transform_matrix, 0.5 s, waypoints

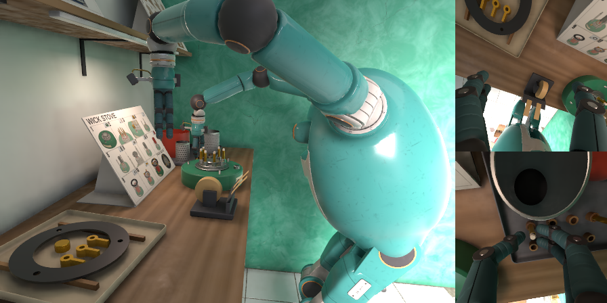R 625 -260 51, 4 -8 -100, 11 -99 8, 17, tips 0 -18 145, 12 16 147, -12 16 146. L 501 287 263, 1 0 -100, 50 -87 1, 126, tips 0 75 145, 12 -74 147, -12 -74 147. Base. Camera 148 945 386, 26 -94 -24, -96 -27 4
right matrix: 0.993 0.107 0.042 0.625 0.110 -0.991 -0.080 -0.260 0.034 0.084 -0.996 0.051; gripper: 0.017; thumb: 0.000 -0.018 0.145; index: 0.012 0.016 0.147; middle: -0.012 0.016 0.146
left matrix: 0.867 0.499 0.009 0.501 0.499 -0.867 -0.003 0.287 0.007 0.008 -1.000 0.263; gripper: 0.126; thumb: 0.000 0.075 0.145; index: 0.012 -0.074 0.147; middle: -0.012 -0.074 0.147
base: 0.000 0.000 0.000

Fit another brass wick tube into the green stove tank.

right matrix: 0.993 0.106 0.042 0.624 0.109 -0.991 -0.080 -0.260 0.033 0.084 -0.996 0.051; gripper: 0.000; thumb: 0.000 -0.008 0.145; index: 0.012 0.006 0.147; middle: -0.012 0.007 0.147
left matrix: 0.867 0.499 0.009 0.501 0.499 -0.867 -0.003 0.287 0.006 0.007 -1.000 0.263
